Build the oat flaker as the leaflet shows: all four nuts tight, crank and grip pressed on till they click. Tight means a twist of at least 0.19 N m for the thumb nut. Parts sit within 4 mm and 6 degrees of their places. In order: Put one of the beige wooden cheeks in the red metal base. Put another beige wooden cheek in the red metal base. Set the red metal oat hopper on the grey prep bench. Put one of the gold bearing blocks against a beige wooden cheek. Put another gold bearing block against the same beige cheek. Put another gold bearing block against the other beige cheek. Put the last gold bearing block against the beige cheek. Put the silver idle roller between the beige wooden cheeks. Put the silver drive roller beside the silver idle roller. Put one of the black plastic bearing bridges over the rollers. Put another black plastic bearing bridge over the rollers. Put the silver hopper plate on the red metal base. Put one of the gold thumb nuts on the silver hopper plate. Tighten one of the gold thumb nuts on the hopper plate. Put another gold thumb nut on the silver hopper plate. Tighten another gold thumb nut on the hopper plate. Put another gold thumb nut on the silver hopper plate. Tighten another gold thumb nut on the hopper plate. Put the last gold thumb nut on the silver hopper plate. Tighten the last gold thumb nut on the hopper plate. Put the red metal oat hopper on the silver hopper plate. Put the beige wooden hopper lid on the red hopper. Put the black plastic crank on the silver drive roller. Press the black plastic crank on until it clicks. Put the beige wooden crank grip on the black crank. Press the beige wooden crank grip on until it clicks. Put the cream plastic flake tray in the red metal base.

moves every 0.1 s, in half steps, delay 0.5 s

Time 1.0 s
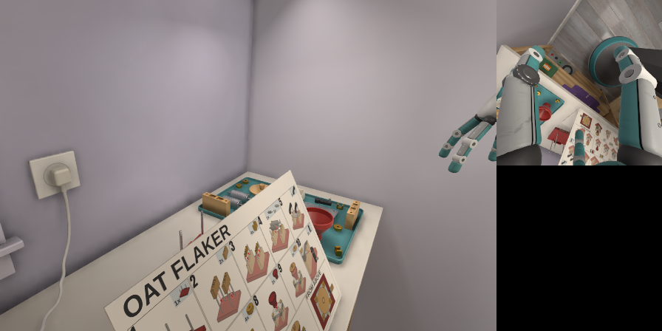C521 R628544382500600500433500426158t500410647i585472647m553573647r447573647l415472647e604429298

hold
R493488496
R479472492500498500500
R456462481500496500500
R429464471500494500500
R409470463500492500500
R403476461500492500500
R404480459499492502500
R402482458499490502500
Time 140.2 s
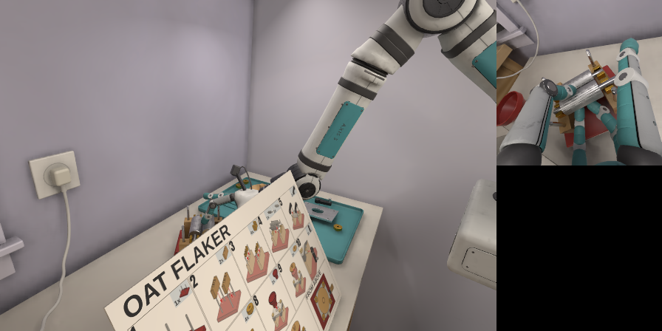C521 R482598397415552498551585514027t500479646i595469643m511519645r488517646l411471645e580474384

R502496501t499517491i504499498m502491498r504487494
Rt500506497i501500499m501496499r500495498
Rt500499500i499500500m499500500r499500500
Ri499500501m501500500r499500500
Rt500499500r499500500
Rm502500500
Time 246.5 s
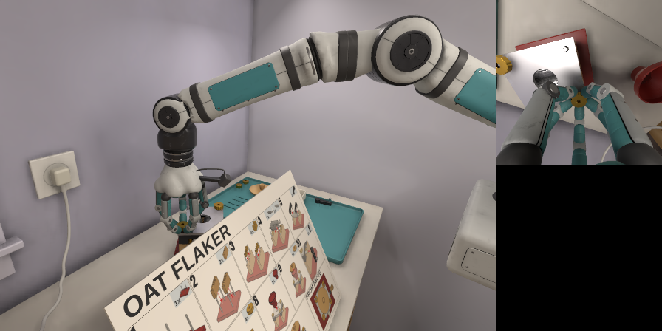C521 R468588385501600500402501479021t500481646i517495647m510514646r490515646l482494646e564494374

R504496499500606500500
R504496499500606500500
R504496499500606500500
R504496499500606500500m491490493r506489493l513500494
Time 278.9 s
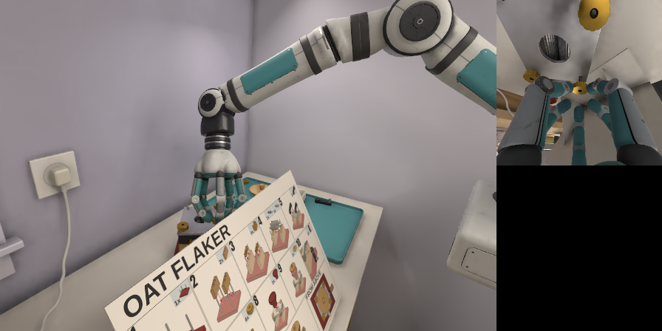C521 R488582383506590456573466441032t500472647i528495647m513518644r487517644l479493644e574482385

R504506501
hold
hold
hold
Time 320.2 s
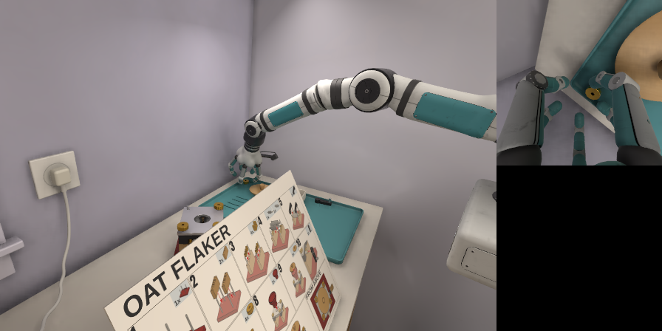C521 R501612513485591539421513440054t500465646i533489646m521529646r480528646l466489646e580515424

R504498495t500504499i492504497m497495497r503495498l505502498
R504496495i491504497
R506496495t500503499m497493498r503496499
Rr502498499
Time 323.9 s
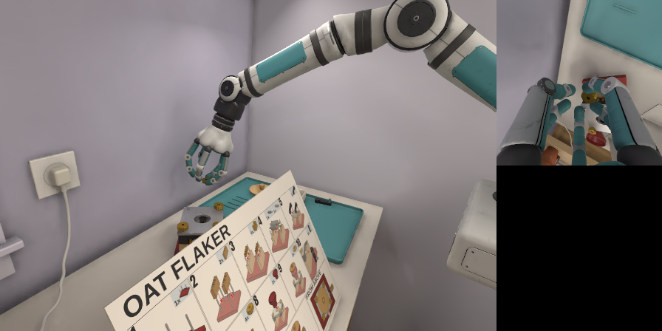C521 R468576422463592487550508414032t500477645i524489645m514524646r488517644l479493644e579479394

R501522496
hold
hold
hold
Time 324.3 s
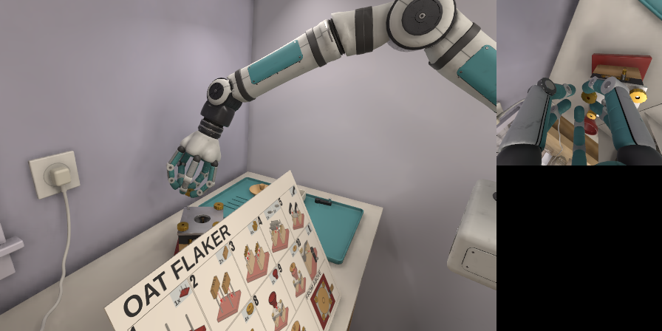C521 R463579407461590481562511422032t500477645i524489645m514524646r488517644l479493645e576480389

hold
hold
hold
R503496503
hold
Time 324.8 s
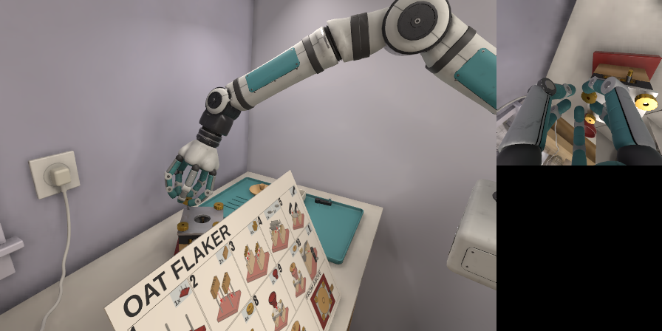C521 R463582407460590481563511423032t500477645i524489645m514524646r488517644l479493644e575482389

hold
R502498499
hold
R504498501
R505498504498500501500
R503500503
R504502501
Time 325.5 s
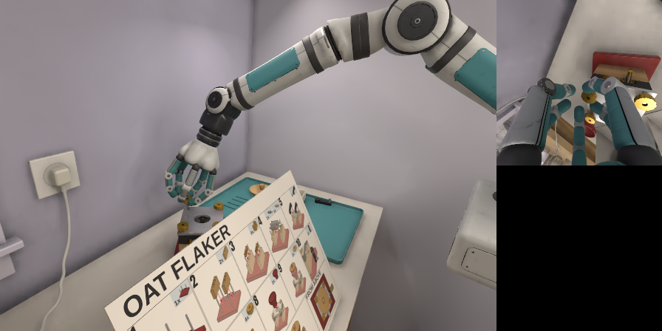C521 R463582407460590481563511423032t500477645i524489645m514524646r488517644l479493644e575482389

R502504499
R502506499
R502508499
R504506501
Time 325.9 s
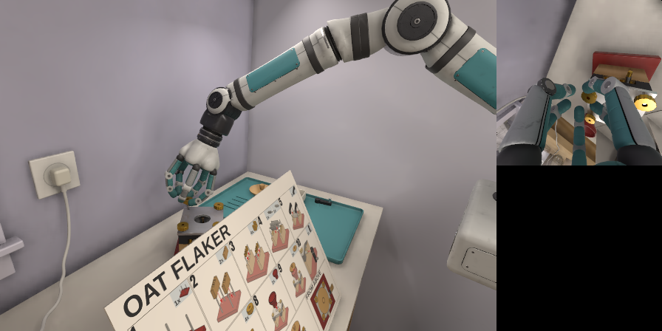C521 R463582407460589480563511423032t500477645i524489645m514524646r488517644l479493644e575482389

R504506501
R504506501
R502504499
hold
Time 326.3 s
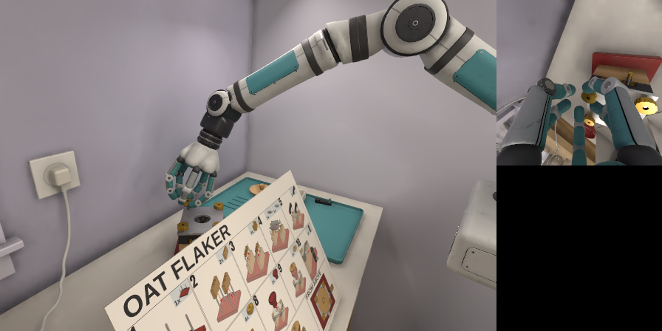C521 R463584407460589480563511423032t500477645i524489645m514524646r488517644l479493645e575483390

hold
hold
Rt500496500i501503499m502498499r497504501l497499500
Rt500490501i508501500m506503500r493510502l490497501
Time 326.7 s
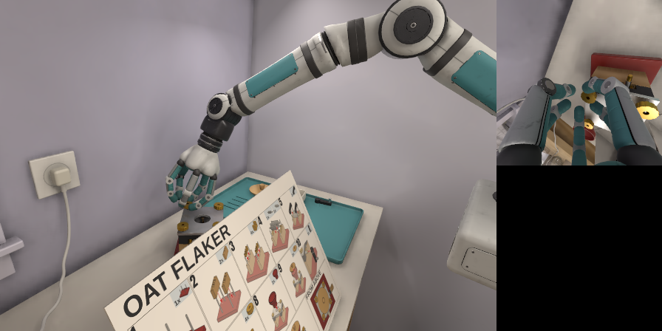C521 R463586407460589480563511423032t500477645i523489645m514524646r488517644l479493644e574483390

Rt500486501i512500501m508506501r490513502l486495502
Rt500489501i512500502m508507501r492511502l488496502
Ri508499501m505505501
hold
Ri501500500m501501500
hold
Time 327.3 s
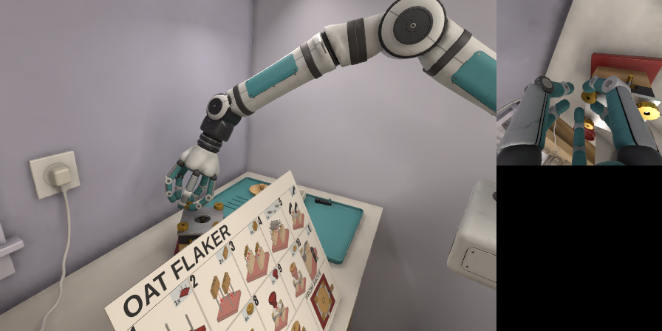C521 R463586407460589480563511423047t500468646i529489645m518526646r482524646l471491645e574483390

hold
hold
hold
R504484501503496497500t500503500i497501500m498497500r502497500l503501500
R504472501509492490500t500507500i494502500m496495500r504494500l507502500
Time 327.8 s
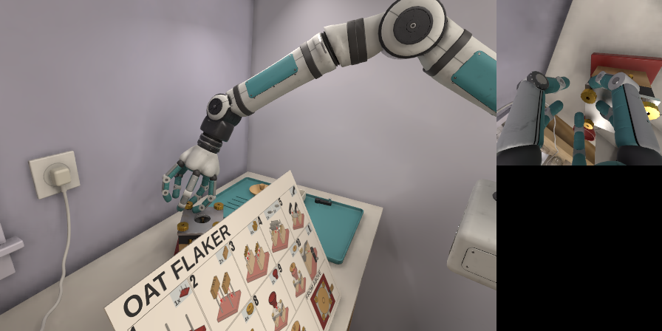C521 R463586407460589480563511423060t500462646i536488646m523531646r478531647l464489647e574483390

R506476500519482478500t500510500i491503500m494492500r506492500l510503500
R508490500526472468500t500511500i489503500m493491500r507491500l510503500
R508498502530468463500t500502500i496501499m498497499r503496499l504501499
R508500502525468464500t500504498i493502497m496494497r505494497l507502497
R508504502519476470500t500502500i498501500m499499500r501498500l502501500
R508508502512486481500t500501500i500500501m500500501r500499500l500500501
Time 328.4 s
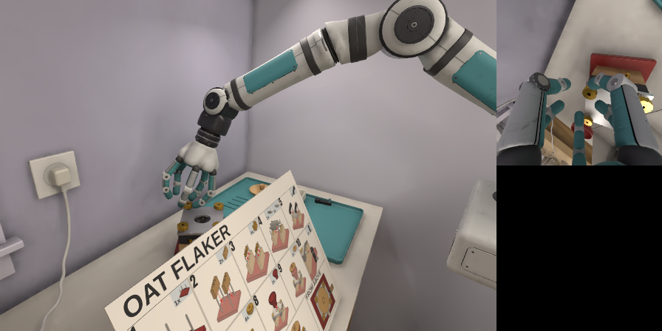C521 R464582407469594484569510428049t500468646i532490647m520527647r481526647l470490647e573484388

R506504502505494491500t500502499i497501499m498498499r502497499l503501499
Rt500500501i500500501m500500501r500500501l500500501
Rt500499500i500500501m500500501r500501500l501500500
Rt500502500i497501499m498497499r502498499l503501499
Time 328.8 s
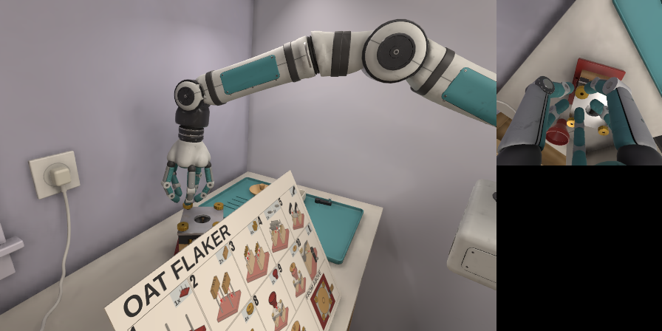C521 R465583408496600497584502447034t500474645i524492645m515520645r486519645l477493645e565497385

Rt500501500i499500500m500499500r500501500l500500501
R502498499t500501500i498501499m499498499r501499500l501500500
Rt500503499i495502498m497496498r502496499l504501498
R502498499t500500501i501500501m500500501r499501501l499500500
R502498499
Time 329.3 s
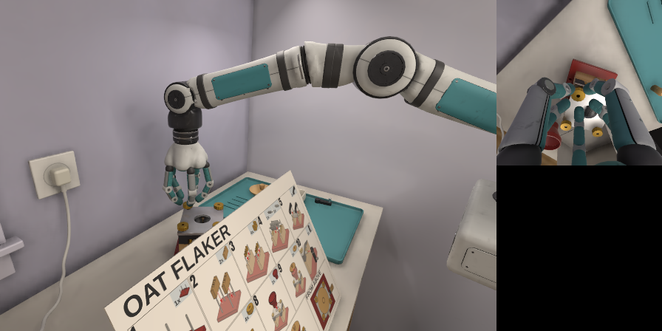C521 R466584408500600499586500449033t500475646i524492646m515521646r486519646l478493646e563500385

hold
hold
R504512499502494501500t500502499i499500500m499499500r501499500l501500500
R504524499502488501500t500506500i495502500m497496500r503496500l504501500
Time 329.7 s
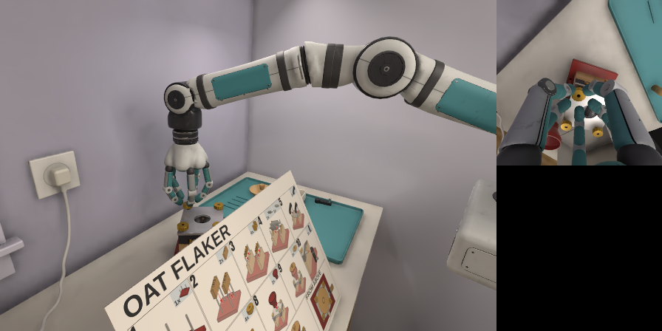C521 R466584408500600499586500449029t500477646i521493646m513518646r487517646l479493645e563501385

R502518499
R502504501t500505500i495502500m497496500r503496500l504501500
Rt500499500i495502500m497496500r503496500l504501500
R504498501500504500500i499500499m500500499r500500499l504501500
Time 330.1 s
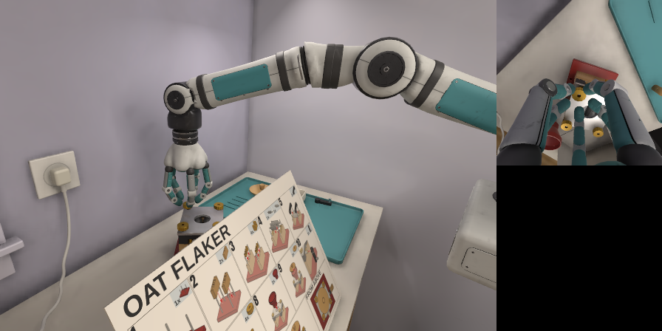C521 R466585408500600500587500450031t500476647i523493647m514519647r486519646l477493646e563501385

R504498501500532500500t500505498i495501497m497496497r503497497l503501498
R504498501500566500500t500509496i491503495m494492495r505493495l508503495
R504498499500590500500t500510496i489504494m493490494r507490494l510503494
R504496499500600500500t500509496i488505494m492490494r507489494l511503494
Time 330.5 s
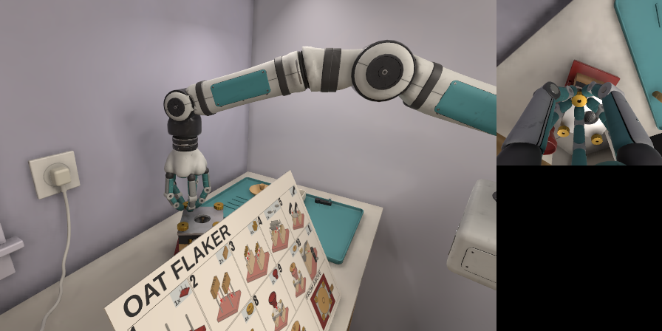C521 R466588408500600500589500453023t500480647i519494647m511516647r488516647l481494647e563502385

R502496499500604500500t500509496l512503494
R502496499500606500500m492490493
R504496499500606500500t500509495l511502494
R504496501500606500500
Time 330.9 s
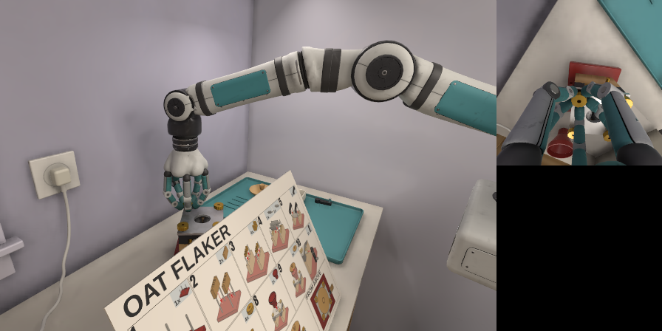C521 R466588408500600500554500416021t500481647i517494646m511515646r489515646l482495646e563502385

R504496501500606500500
R504496501500606500500
R504496501500608500500
R504496501500608500500
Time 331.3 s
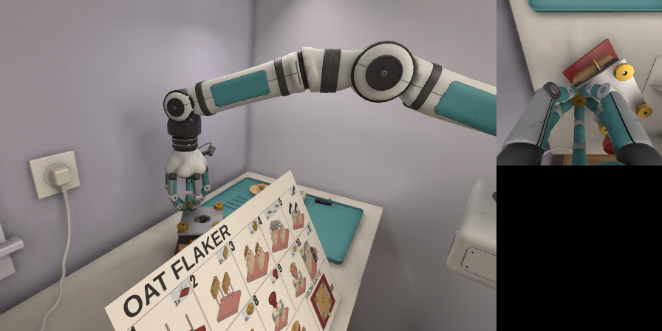C521 R466588408500600500489500401021t500482647i517494646m511515646r489515646l482495646e563502385

R504496501500606500500
R504496501500606500500
R504496499500606500500
R504496499500606500500
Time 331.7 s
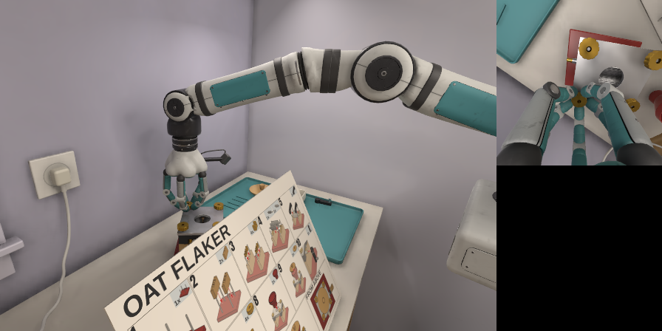C521 R466588408500600500416500446021t500482646i517494646m511515646r489515646l482495646e563502385

R504496501500606500500
R504496501500606500500
R504496501500606500500
R504496499500606500500
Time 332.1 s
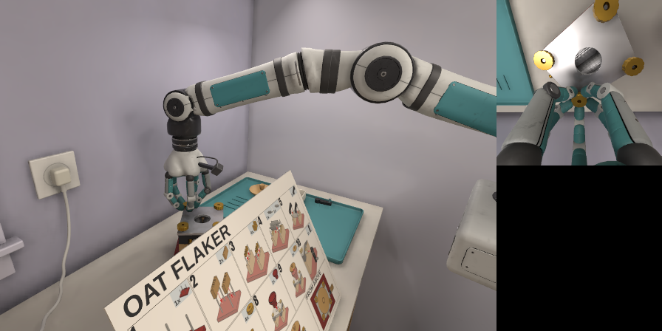C521 R466588408500600500401500511021t500482646i517494647m511515646r489515646l482495646e563502385

R504496499500606500500
R504496499500606500500i488505493r507489493l510502495
R504496499500606500500
R504496499500606500500
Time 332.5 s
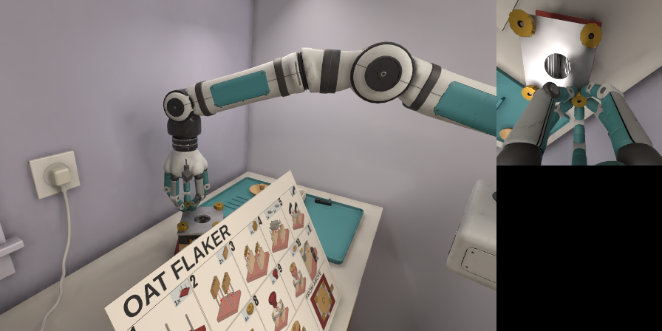C521 R466588408500600499446501584021t500482646i517494647m511515646r489515646l482495646e563502385

R504496499500606500500
R504496499500606500500
R504496499500606500500
R504496499500606500500t500509496i489505494m492490494r507490494l509502496
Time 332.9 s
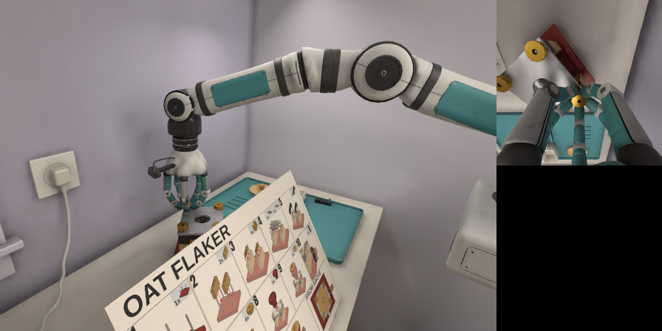C521 R465588408500600499511501599021t500482646i517494647m511515646r489515646l482495646e563502385

R504496499500600500500t500504498i494503497m496495497r503495497l504501498
R504496499500590500500t500500499i500500501m500500501r501500500l500500499
R504496499500564500500t500499500i501500500m500501500r500501500l499500500
Rm500501500r499501500
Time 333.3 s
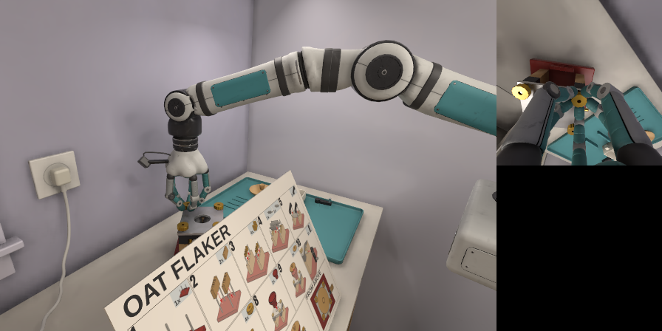C521 R466588408500600500584501554021t500482646i517494647m511515646r489515646l482495646e563502385

R502498501500506500500t500500499i501500499m500501499l499500500
Rt500499499i501500499m501501499r499501499
Rt500496499i503499499m502503499r498503499l497499499
Rt500497500r498502500l497499500
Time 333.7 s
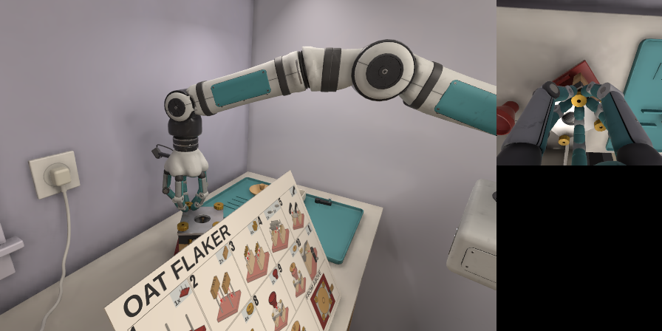C521 R466588408500600500600500504023t500480647i519493648m512515647r489516647l481494646e563501385

R504498499500480500500m502502500l498499500
R504498499500446500500r499501501l499499501
R504496499500418500500
R502496501500404500500m500501501
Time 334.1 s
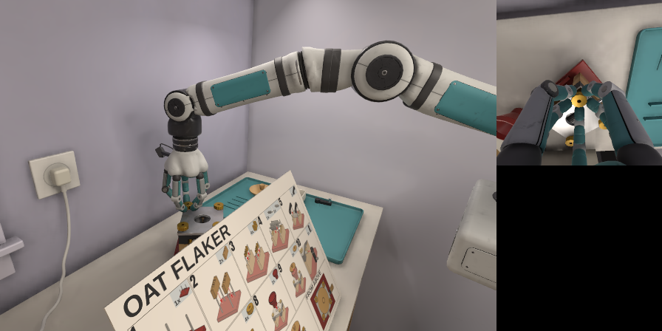C521 R466588408500600500600500501027t500478646i520493646m512517646r488517646l480494646e563502385

R502498501500396500500i501500500
R504498499500394500500
R504498499499394502500
R504496499499394502500
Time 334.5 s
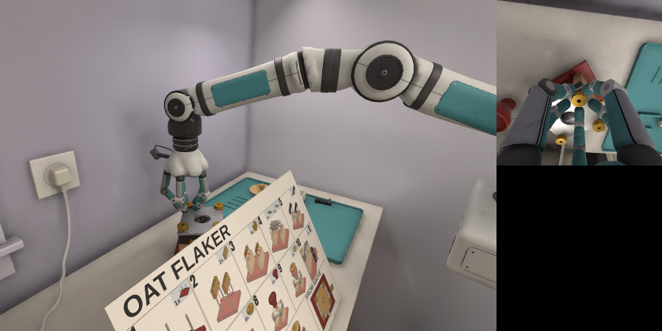C521 R466588408500600500594500535031t500476646i522492646m514519646r486519646l477493646e563502385

R504496501500394500500
R502496501500394500500
R502498501500394500500
R504498499500394500500
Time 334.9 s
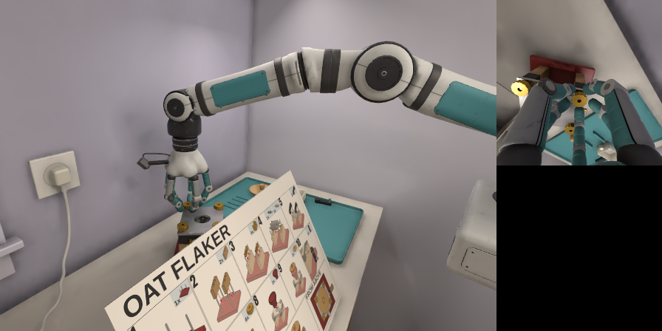C521 R466588408500600500533500594032t500476646i523492646m514520647r486519646l477493647e563502385

R504498499500394500500
R502498499500394500500
R502498501500394500500
R504498501500394500500
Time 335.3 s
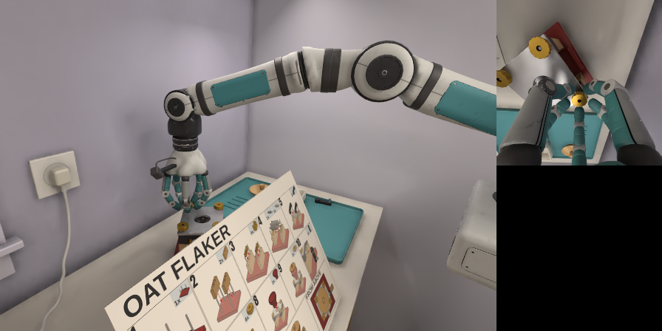C521 R466588408500600500457500590032t500476646i523492646m514520647r486519646l477493647e563502385

R504496501500394500500
R504496499500394500500
R504498499500394500500
R502498499500394500500
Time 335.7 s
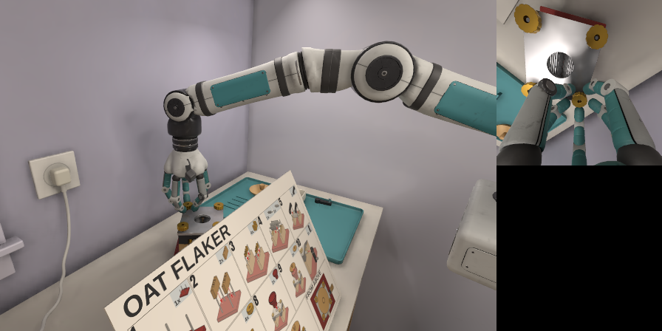C521 R466588408500600500409500542032t500476646i523492646m514520647r486519646l477493647e563502385

R502496501500394500500
R504496501500394500500
R504498501499394502500
R504498499499394502500
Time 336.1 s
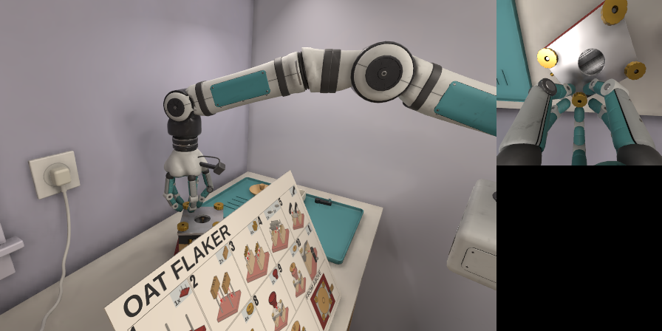C521 R466588408500600500410500457032t500476646i523492646m514520647r486519646l477493647e563502385

R504498499500396500500
R502496499500394500500
R502496501500394500500t500502500i498501500m498497499r502498500l503501500
R504498501500394500500t500504500i496502500m497495499r503496500l505501500
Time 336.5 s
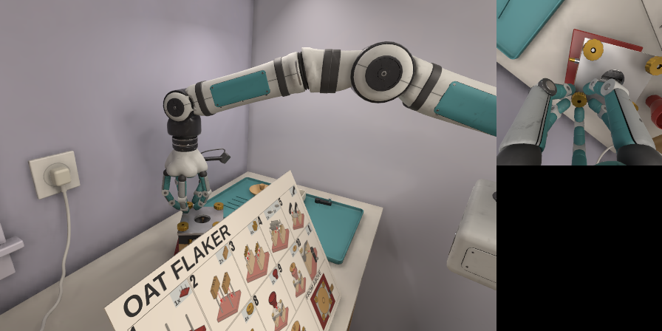C521 R466588408500600500467500406032t500476646i523492646m514520647r486519646l477493647e563502385

R504498501500398500500t500504500m497496500
R504498499500406500500t500504500i496501500m498496500r503496500l505501500
R504498499500424500500t500504500i496501500m497496500r500500499l500501499
R504496499499458502500t500499500i496501500m499498500r500500499
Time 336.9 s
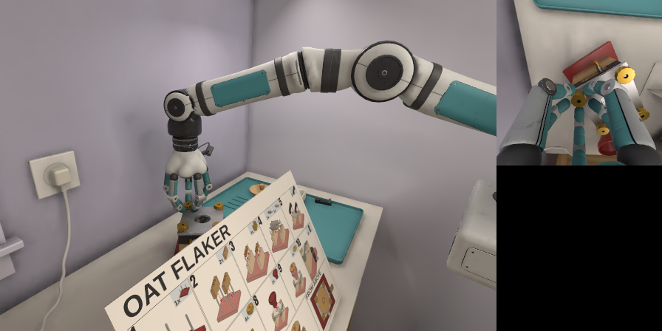C521 R466588408500600500534500406031t500477646i523492646m514519647r486519647l478493647e563502385

R504498501499496502500t500502499i499500499m499498499r502497499l504502498
R502498499500538500500t500505497i495502497m496494496r505493497l509503496
R502498499500572500500t500508496i493503495m495493495r507491495l512504495
R502498501500592500500t500507497r505492496l511503496
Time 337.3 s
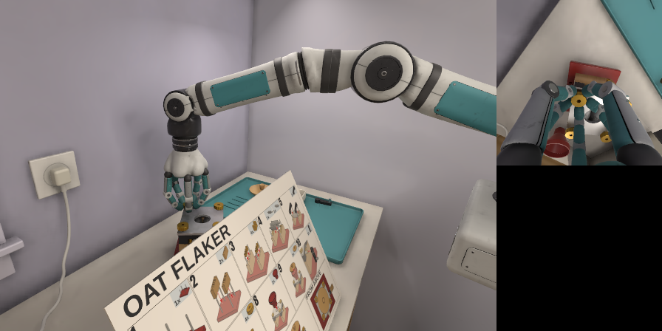C521 R466588408500600500586500448023t500480647i519494647m511515647r488516647l481493647e563502385

R504496501500602500500t500508497i491503496m493492495r505491496l511502496
R504496501500606500500t500508496i490504495m492491494r505490494l512502494
R504498501500606500500i489504494m492490493r506488493l513502493
R504498501500606500500t500509495
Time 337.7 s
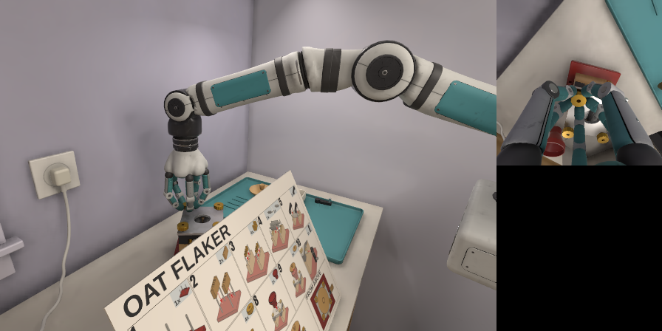C521 R466588408500600500566500425021t500481646i518494646m511514646r490515646l482494646e563502385

R504496501500606500500t500508496
R504496501500606500500
R504496501500606500500
R504496501500608500500
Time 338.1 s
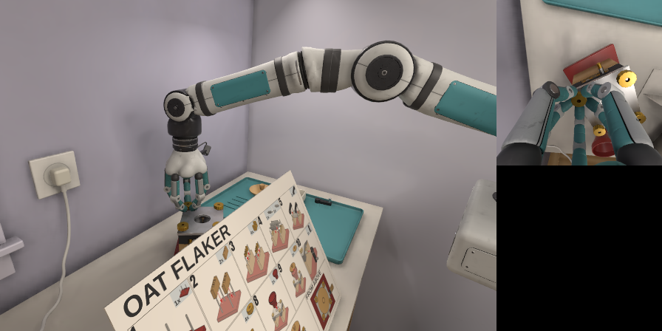C521 R466588408500600500495500400021t500481646i518494646m511514646r490515646l482494647e563502385

R506496502500608500500
R506496500500606500500
R506496500500606500500
R504496499500606500500
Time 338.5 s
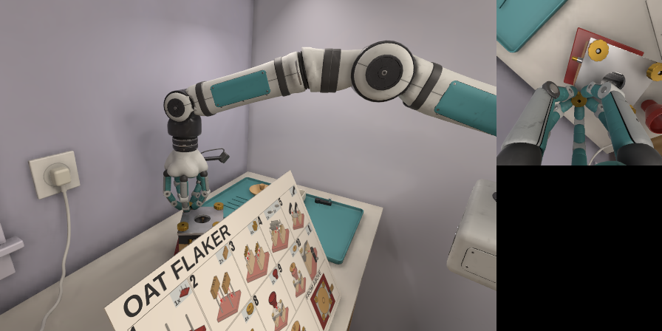C521 R465588408500600500433500426021t500481646i518494646m511515646r490515646l483494647e563502385

R504496499498606499500
R506496500498606499500
R506496500500606500500l512501494
R504496499500606500500
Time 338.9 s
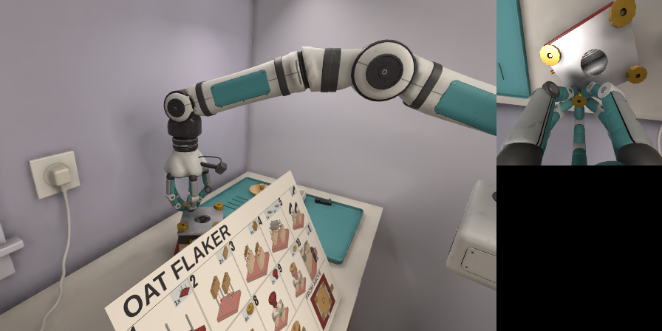C521 R465588408500600500400500506021t500481646i518494646m511515646r489515646l483494646e563502385

R504496499500606500500
R504496499500606500500
R504496499500606500500
R504496499500606500500
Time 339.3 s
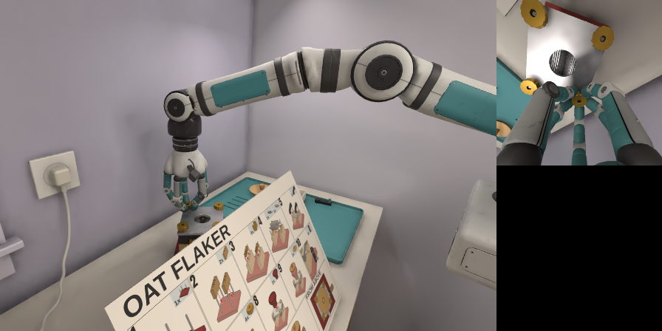C521 R466588408500600500427500568021t500481646i518494646m511515646r490515646l483494646e563502385

R504496499500606500500
R504496499500606500500
R504496499499606502500
R504496499499606502500
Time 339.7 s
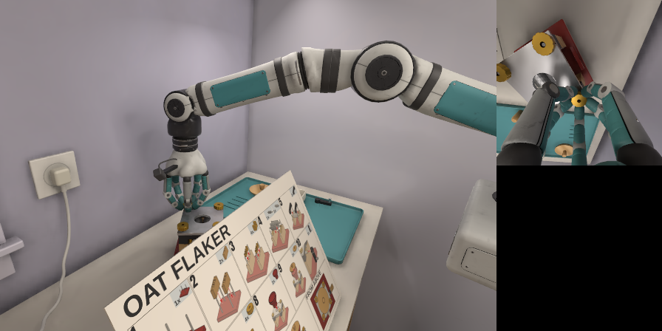C521 R466588408500600500496500600021t500481646i518494646m511515646r490515646l483493646e563502385

R504496499500606500500t500507496i491504495m493492494r505490494l510501495
R502496499500598500500t500503498i496502498m497497498r502496498l504501498
R502496499500586500500t500501500i500501500m500501500r500501500l500501500
R502496499500556500500t500499500i501500500l499500500
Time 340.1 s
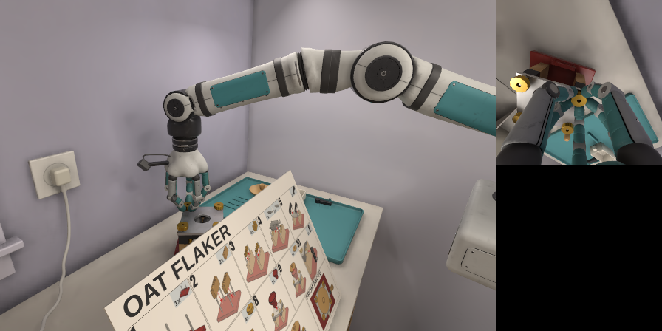C521 R466588408500600500568500573021t500481646i518494646m511514646r490515646l483493646e563502385

Rm500501500r499500500
R504498499500504500500t500499500i501500500m500501500r499500500
Rt500498500i502499500m501502500r498501500l498499500
R504498501t500497500i503499500m502502500r498502500l497499500
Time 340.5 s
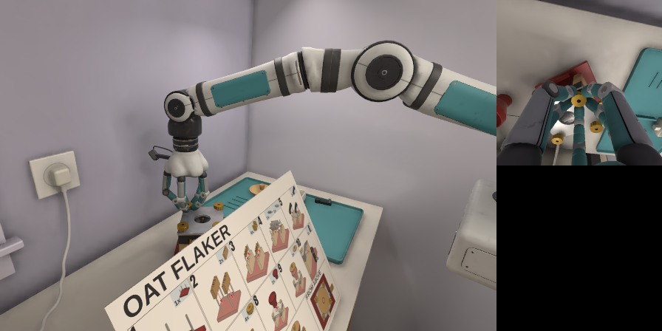C521 R466588408500600500599500511022t500480646i519494646m511515646r489515646l482493647e563502385

hold
R504498501500490500500m502502500r498502500l498499500
R502498499500460500500r499502500l498500500
R502496499500430500500
R504496501499408502500
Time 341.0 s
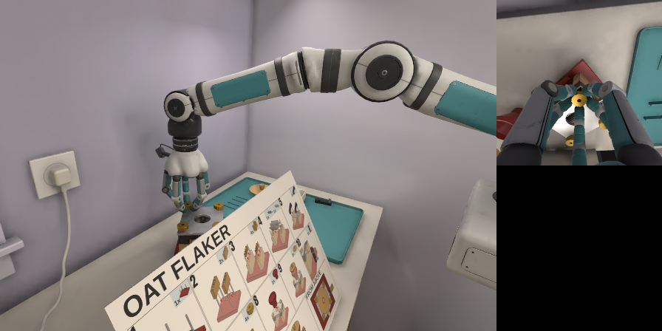C521 R466588408500600500600500501027t500477647i521493646m513517647r488517647l480493647e563502385

R504498501499398502500
R504498501500394500500
R502498499500394500500
R502496499499394502500
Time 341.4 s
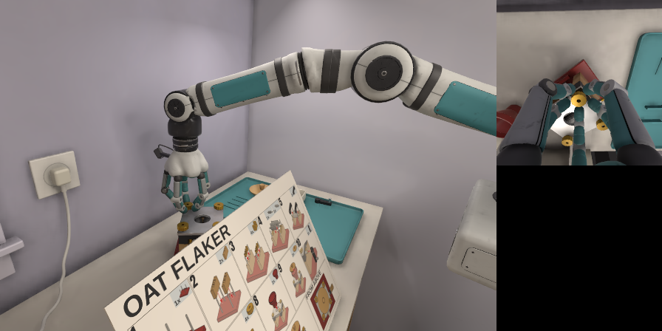C521 R466588408500600500598500520031t500476647i523492646m514519647r486519647l478492647e563503385

R504496501499394502500
R504496501500394500500
R502498501500394500500
R502498499500394500500
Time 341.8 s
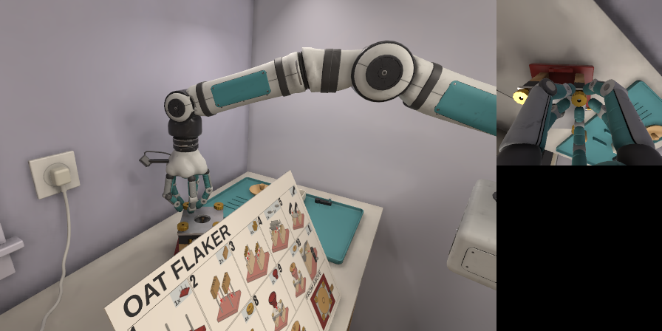C521 R466588408500600500558500582032t500476647i523492647m514519647r486519647l477492647e563502385

R504498501500394500500
R504498501500394500500
R504498501500394500500
R502498499500394500500
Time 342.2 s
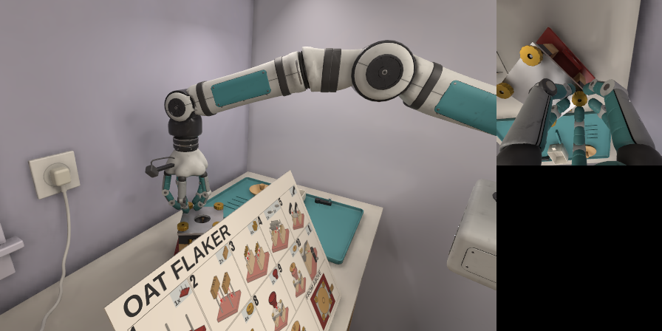C521 R466588408500600500483500599032t500476647i523492647m514519647r486519647l477492647e563502385

R502496499500394500500
R502496499500394500500
R504498501499394502500
R504498501500394500500
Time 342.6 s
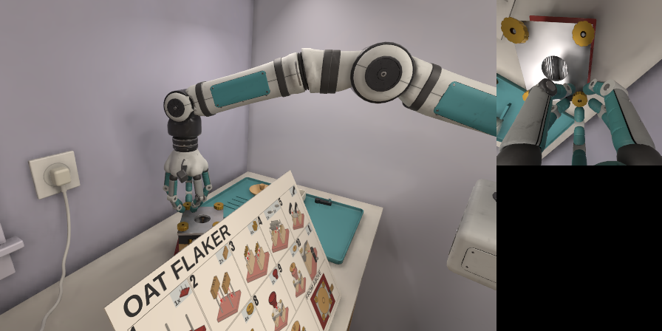C521 R466588408500600500413500549032t500476647i523492647m514519647r486519647l477492647e563503385

R504496501500394500500
R502498499500394500500
R502498499500394500500
R504498499500394500500
